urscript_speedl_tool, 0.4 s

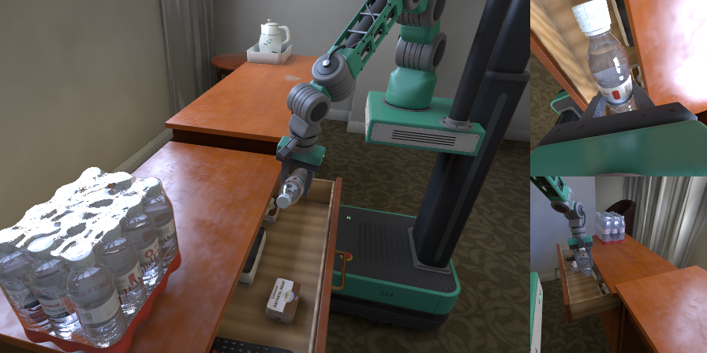R 95 499 761, -2 98 21, -93 -10 36, 52. Camera 1228, 1 52 85, 100 -3 0

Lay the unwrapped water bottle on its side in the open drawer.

speedl(in_tool([0.046, -0.046, 0.144, 0.13, -0.32, -0.29]), a=5)
rq_move(142)
